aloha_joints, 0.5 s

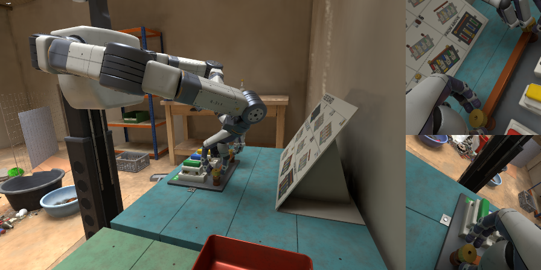R joints 80 15 -103 60 119 -93 -129, 515 -85 861, 0 1 -100, -99 16 0, 29, tips 15 25 125, 24 69 126, 6 69 125, -10 40 66, -21 39 60. L joints 78 46 -107 113 39 -47 59, 511 113 861, -1 1 -100, -87 50 1, 29, tips 15 -25 124, 24 -69 125, 6 -69 125, -10 -40 66, -21 -39 60. Torso joints 725. Base. Camera 734 -684 1138, -38 89 -25, 92 38 -5
[1.369, 0.796, -1.865, 1.968, 0.679, -0.813, 1.038, 0.30, 0.015, -0.025, 0.124, 0.024, -0.069, 0.125, 0.006, -0.069, 0.125, -0.010, -0.040, 0.066, -0.021, -0.039, 0.060, 1.389, 0.264, -1.805, 1.049, 2.083, -1.629, -2.256, 0.30, 0.015, 0.025, 0.125, 0.024, 0.069, 0.126, 0.006, 0.069, 0.125, -0.010, 0.040, 0.066, -0.021, 0.039, 0.060, 0.725, 0.000, 0.000, 0.000]

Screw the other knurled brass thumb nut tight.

[1.213, 0.564, -1.689, 1.939, 0.563, -1.601, 1.897, 0.30, 0.016, -0.025, 0.124, 0.024, -0.069, 0.125, 0.006, -0.069, 0.125, -0.010, -0.040, 0.066, -0.021, -0.039, 0.059, 1.442, 0.119, -1.924, 1.069, 1.849, -1.796, -2.814, 0.30, 0.014, 0.024, 0.125, 0.024, 0.069, 0.126, 0.006, 0.069, 0.125, -0.010, 0.040, 0.066, -0.021, 0.039, 0.059, 0.725, 0.000, 0.000, 0.000]
